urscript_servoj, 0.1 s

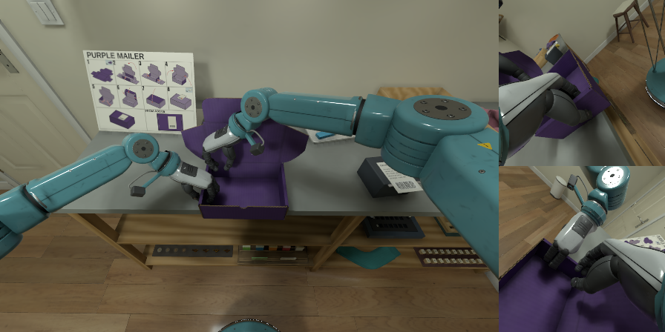R joints 93 7 -98 66 108 -47 -32, 530 80 916, 0 0 -100, 12 99 0, 15, tips 15 32 124, 21 62 126, 4 64 125. L joints 59 42 -64 93 91 -62 -51, 470 132 844, 1 -4 -100, -3 100 -4, 9, tips 16 -36 124, 21 -61 125, 4 -60 125. Torso joints 294. Base. Head 0 49. Camera 151 0 1347, 66 0 -75, 0 -100 0
servoj([1.6156, 0.1182, -1.7145, 1.1557, 1.8784, -0.8174, -0.5645]) # right
rq_move(214) # right
set_thumb([0.015, 0.032, 0.124]) # right
set_index([0.021, 0.062, 0.126]) # right
set_middle([0.004, 0.064, 0.125]) # right
servoj([1.0276, 0.7268, -1.1135, 1.6218, 1.5930, -1.0862, -0.8949]) # left
rq_move(231) # left
set_thumb([0.016, -0.036, 0.124]) # left
set_index([0.021, -0.061, 0.125]) # left
set_middle([0.004, -0.060, 0.125]) # left
set_torso([0.294])
set_base([0.000, 0.000, 0.0000])
set_head([-0.0002, 0.8490])

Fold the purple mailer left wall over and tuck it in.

servoj([1.6052, 0.0418, -1.6987, 1.0670, 1.8768, -0.8303, -0.5747]) # right
rq_move(235) # right
set_thumb([0.015, 0.036, 0.124]) # right
set_index([0.021, 0.056, 0.126]) # right
set_middle([0.004, 0.059, 0.125]) # right
servoj([1.0265, 0.7270, -1.1132, 1.6207, 1.5936, -1.0855, -0.8962]) # left
set_thumb([0.015, -0.035, 0.124]) # left
set_index([0.021, -0.060, 0.126]) # left
set_middle([0.004, -0.058, 0.125]) # left
